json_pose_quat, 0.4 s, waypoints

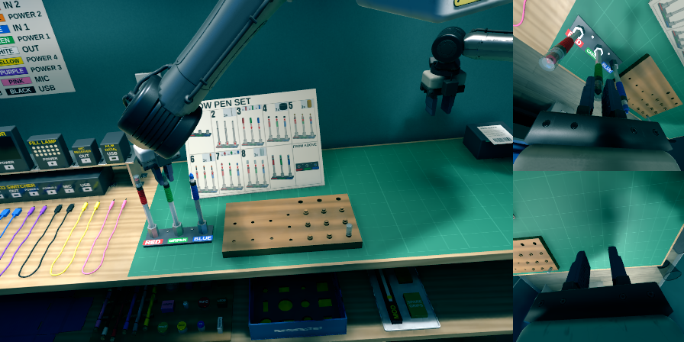R 210 -260 249, 0 0 -100, -39 -92 0, 32. L 415 468 205, 0 0 -100, 9 -100 0, 15. Base. Camera -465 608 770, 75 -34 -56, -47 -88 -9
{"right": {"position": [0.210, -0.260, 0.249], "rotation": [0.000, 0.980, -0.199, 0.000], "gripper": 0.032}, "left": {"position": [0.415, 0.468, 0.205], "rotation": [0.002, -0.999, -0.043, -0.001], "gripper": 0.015}, "base": [0.000, 0.000, 0.000]}

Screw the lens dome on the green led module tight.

{"right": {"rotation": [0.000, 0.981, -0.194, 0.000]}, "left": {"position": [0.415, 0.467, 0.205], "rotation": [0.001, -0.925, 0.379, -0.002], "gripper": 0.012}}
